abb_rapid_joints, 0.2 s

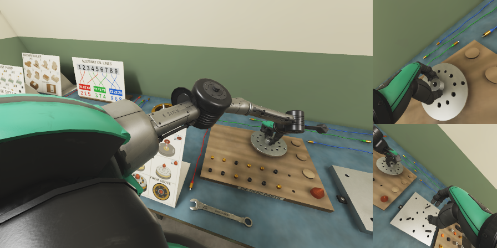R joints 70 47 -40 75 73 -81 -12, 604 -301 306, 1 0 -100, 87 50 1, 31, tips 15 23 124, 24 70 125, 6 70 125, -10 40 66, -21 39 60. L joints 85 5 -112 47 61 -62 88, 658 81 63, -1 1 -100, -87 -50 0, 27, tips 17 -26 124, 22 -69 126, 6 -67 125, -10 -43 56, -22 -42 51. Torso joints 372. Base. Head 43 40. Camera 74 58 557, 54 52 -66, 69 -73 -2
T_ROB_R: MoveAbsJ [70.4,47.1,-40.5,75.5,73.4,-80.9,-12.5], vmax, fine, tool0;
T_ROB_R: g_MoveTo 31.4;
T_ROB_R: Set_thumb [14.6,23.3,124.4];
T_ROB_R: Set_index [23.7,69.5,125.1];
T_ROB_R: Set_middle [5.9,69.9,124.9];
T_ROB_R: Set_ring [-9.9,40.4,65.7];
T_ROB_R: Set_little [-21.4,38.6,59.8];
T_ROB_L: MoveAbsJ [84.9,5.3,-112.2,47.0,61.0,-62.4,87.8], vmax, fine, tool0;
T_ROB_L: g_MoveTo 26.9;
T_ROB_L: Set_thumb [16.6,-26.0,124.2];
T_ROB_L: Set_index [22.4,-68.7,125.7];
T_ROB_L: Set_middle [6.1,-67.1,125.0];
T_ROB_L: Set_ring [-10.0,-43.1,56.1];
T_ROB_L: Set_little [-22.0,-41.9,50.6];
Set_torso [371.5];
Set_base [0.0,0.0,0.0];
Set_head [43.4,40.4];

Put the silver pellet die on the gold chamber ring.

T_ROB_R: MoveAbsJ [70.1,47.5,-40.3,76.2,73.6,-80.8,-12.2], vmax, fine, tool0;
T_ROB_R: Set_thumb [14.5,23.4,123.7];
T_ROB_R: Set_ring [-10.0,40.4,65.7];
T_ROB_R: Set_little [-21.1,38.6,59.9];
T_ROB_L: MoveAbsJ [85.8,6.1,-112.0,49.1,60.9,-63.3,88.5], vmax, fine, tool0;
T_ROB_L: g_MoveTo 12.2;
T_ROB_L: Set_thumb [18.7,-68.0,103.2];
T_ROB_L: Set_index [20.3,-44.4,116.6];
T_ROB_L: Set_middle [5.2,-47.1,115.0];
T_ROB_L: Set_ring [-10.1,-42.9,55.9];
T_ROB_L: Set_little [-21.7,-41.9,50.5];
Set_base [0.0,-0.2,0.0];
